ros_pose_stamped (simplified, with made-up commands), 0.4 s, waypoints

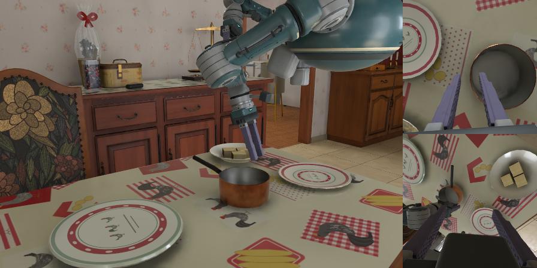R 351 -105 358, -14 36 -92, -4 -93 -36, 80. L 193 71 110, -33 3 -94, 9 100 0, 32. Camera -123 951 408, 48 -84 -25, -87 -49 -2
right_pose: {position: {x: 0.3510, y: -0.1053, z: 0.3581}, orientation: {x: -0.980, y: 0.007, z: 0.072, w: 0.183}}
right_gripper: {position: 0.0800}
left_pose: {position: {x: 0.1929, y: 0.0706, z: 0.1099}, orientation: {x: -0.047, y: -0.985, z: -0.008, w: 0.167}}
left_gripper: {position: 0.0316}

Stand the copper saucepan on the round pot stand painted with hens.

right_pose: {position: {x: 0.3510, y: -0.1053, z: 0.3579}, orientation: {x: -0.980, y: 0.007, z: 0.072, w: 0.184}}
left_pose: {position: {x: 0.1928, y: 0.0710, z: 0.0427}, orientation: {x: -0.047, y: -0.985, z: -0.009, w: 0.168}}
left_gripper: {position: 0.0166}
